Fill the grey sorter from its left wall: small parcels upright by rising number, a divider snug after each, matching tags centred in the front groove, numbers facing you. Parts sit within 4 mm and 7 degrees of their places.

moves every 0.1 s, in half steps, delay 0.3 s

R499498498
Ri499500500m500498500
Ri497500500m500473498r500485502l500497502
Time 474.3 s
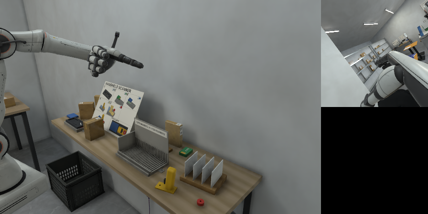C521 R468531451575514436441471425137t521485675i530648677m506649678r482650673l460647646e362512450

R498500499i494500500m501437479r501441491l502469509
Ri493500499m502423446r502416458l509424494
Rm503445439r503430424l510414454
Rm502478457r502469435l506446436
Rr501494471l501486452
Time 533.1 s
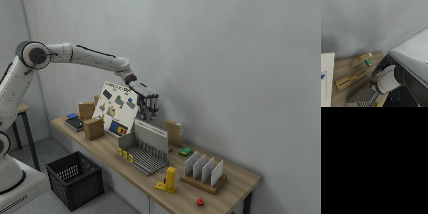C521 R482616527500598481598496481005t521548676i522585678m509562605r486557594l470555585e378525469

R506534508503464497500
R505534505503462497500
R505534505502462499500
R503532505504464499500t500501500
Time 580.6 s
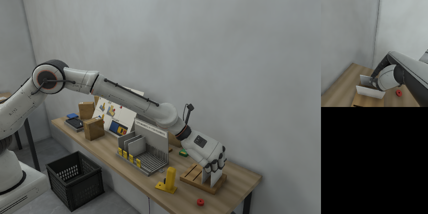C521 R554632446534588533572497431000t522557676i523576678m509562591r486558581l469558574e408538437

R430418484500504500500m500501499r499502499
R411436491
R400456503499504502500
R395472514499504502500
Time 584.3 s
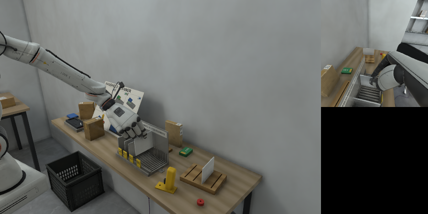C521 R476622490540587530561499421000t522557676i523576678m509564589r485561579l469559572e358510444

R501508502
R502508501
R502508499
R502510499
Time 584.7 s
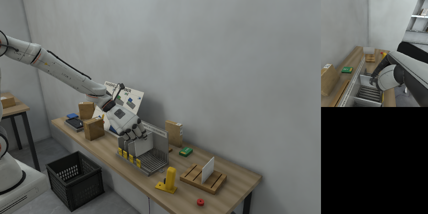C521 R477624490540587530561499421000t522557676i523576678m509564589r485561579l469559572e359511445

R501510498
R501508498
R502508499
R502510499
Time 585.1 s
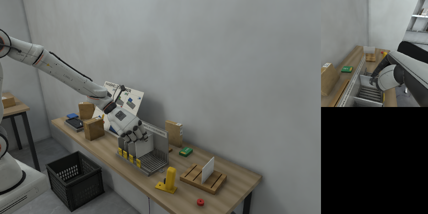C521 R477627490540587530561499421000t522557676i523576678m509564589r485561579l469559572e361511446

R501510498
R501510498
R500508500
R499508504498500499500
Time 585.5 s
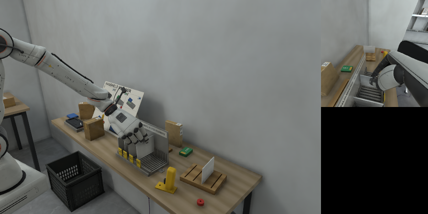C521 R478629490540587530561499421000t522557676i523576678m509564589r485561579l469559572e363512447

R501508504
R501508502498500501500
R499508502
R499508502499500502500
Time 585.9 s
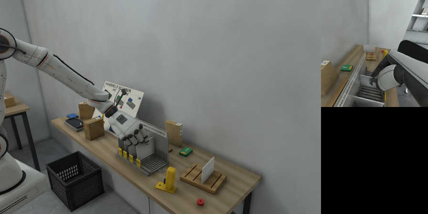C521 R478631491540587529561498421000t522557676i523576678m509564589r485561579l469559572e364512448

R500508500499500504500
R501508498
R498508499500500500500
R496510499
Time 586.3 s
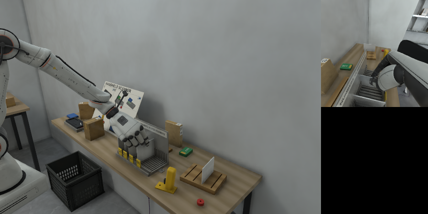C521 R478633491538588528561499421000t521557676i523576678m509564589r485561579l469559572e366513450

R496508499501500498500
R499508498
R501506498
hold
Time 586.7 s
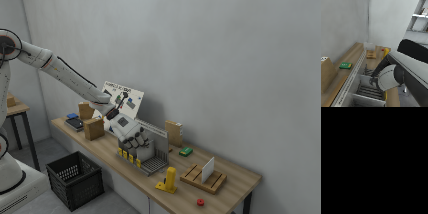C521 R478636491539588528561499421000t521557676i523576678m509564589r485561579l469559572e367514450

R498498499
hold
Rt502511496
hold
hold
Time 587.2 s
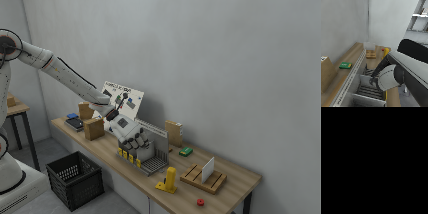C521 R478636491539588528561498421000t522557676i523576678m509564589r485561579l469559572e367514451

hold
Rt501507498i501494498
R500496500t500501500i500499500
Rt500499500i500501500
R498496499t500499500i500501500
Rt500498500i500502500
Rt500498500i499503500
Rt500496500i499504500
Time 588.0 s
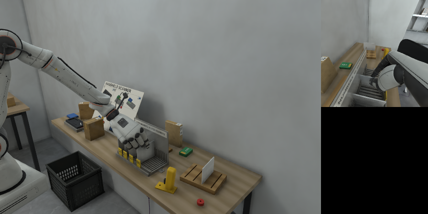C521 R478636491539588528561498421000t521555676i523578678m509564589r485561579l469559572e367514451

Rm500500501r500500501l500500501
Rt500497500i499503500m500500503r500499502l500499502
R501496498t500498500i500502500m500498510r501497509l500497508
R501486498t500498500i500502500m500499506r501498506l500498505
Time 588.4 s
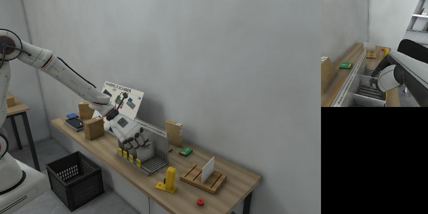C521 R478635491539588528561498421000t521552676i523581678m509564589r485561580l469559572e367514450

R503472497m500499510r500499504l501498508
R519464484m500501505r500498505l502499506
R541462469500498500500m500501505l502499504
R566472453500494500500m500500503l501500502
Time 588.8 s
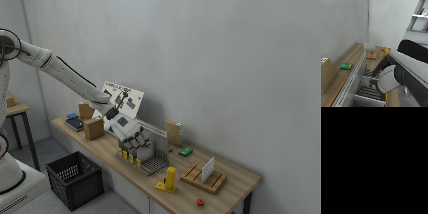C521 R479633491539588528561498421003t521549676i523584678m509563598r486558587l468556579e366513449

R583480443500494500500m500499504r500500503l500500501
R589488438500494500500m500499502
R590490439499494498500m500499502r499501502
R590490441499496498500
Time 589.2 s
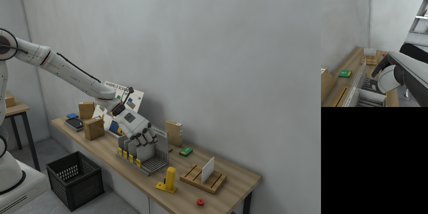C521 R489627484538588529563499422003t521549676i523584678m509563603r486556591l470555584e367513447

R592490441499496498500r500501500
R594492442499494498500
R593494444499494498500
R593498446499496498500
